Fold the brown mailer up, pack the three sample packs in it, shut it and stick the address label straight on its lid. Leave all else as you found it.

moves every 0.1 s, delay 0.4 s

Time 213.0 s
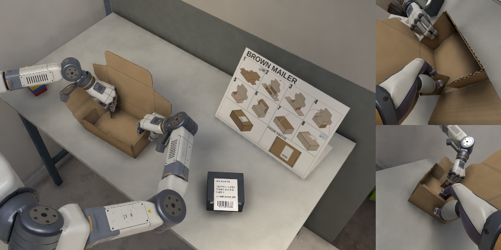C552 R462792464478596517418472549010t515539624i522564625m504564623r490544556l478542551e484745368 L423794499509598519408501538000t518455623i516444625m507454560r490457556l478458550e322741476

R501503500
hold
hold
hold
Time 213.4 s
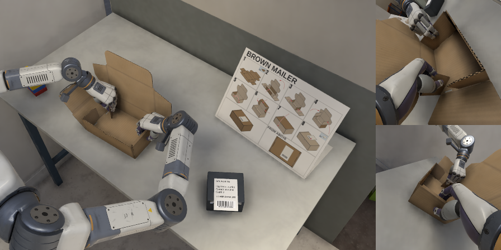C552 R461792464478596515418473550010t515539624i522564625m504564623r490544557l478542551e484745368 L423794499509598519408501538000t518455623i516444625m507454560r490457556l478458550e322741476

Rt503518493i500490497m500489495
Rt503519493i499488496
hold
hold
R502503501
hold
Rm502488494
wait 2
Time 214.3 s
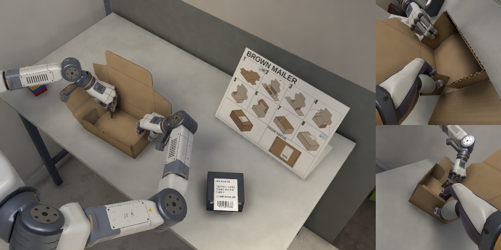C552 R461792464478596514417473550010t515539624i521564625m503564623r490544557l478542551e484745369 L423794499509598519408501538000t518455623i516444625m507454560r490457556l478458550e322741476

R502502501t501509497i502497499m502499500r500496508l501498508
R502501501t503520491i501491497m501494498r500497506l501498506
Rt504529486i500486495m501489496r500499502l500500502
Rr500500497l500500498
Rt503527487i498485495m500488495r500500497l501501498
Rr500500497l501501498
